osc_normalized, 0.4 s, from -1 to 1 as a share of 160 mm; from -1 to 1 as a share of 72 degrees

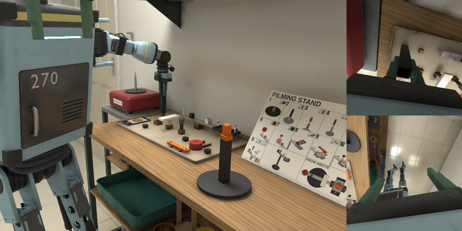R 373 -216 494, 0 0 -100, 0 -100 0, 110. L -27 833 148, 0 0 -100, 92 -40 0, 26. Base. Camera 838 -638 498, -46 85 -27, 88 48 0

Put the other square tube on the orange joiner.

[0.000, 0.000, 0.000, 0.000, 0.000, 0.000, -1.00, 0.190, -0.139, 0.251, 0.002, 0.000, -0.150, 0.99, 0.000, 0.000, 0.000]
